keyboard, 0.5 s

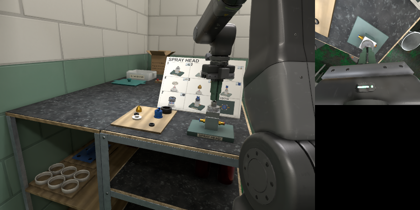R 224 181 708, 0 100 0, 96 0 29, 5. Base. Camera 1237, 1 30 96, 100 -3 0

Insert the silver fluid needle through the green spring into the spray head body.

> f4 s1 z15
